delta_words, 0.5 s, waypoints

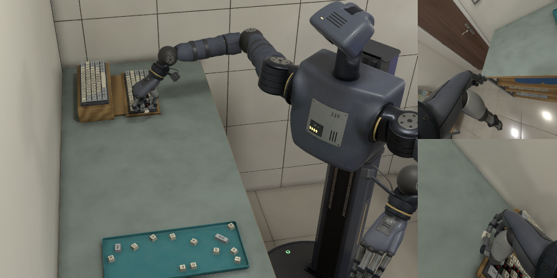R -225 1226 1781, 0 100 0, -89 0 -46, 4, tips 18 33 106, 18 59 108, 6 44 63, -10 42 56, -22 42 51. L 380 1061 922, 0 100 0, 68 0 74, 96, tips 15 12 123, 21 -106 124, 4 -106 125, -13 -107 122, -28 -104 102. Base. Camera 1284, 0 61 80, 100 -1 0

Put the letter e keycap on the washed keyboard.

R left 42 down 14 away 112 cw 12 close 4t500505497i501494497m500500500r500500500l501499501 L right 0 B500500500
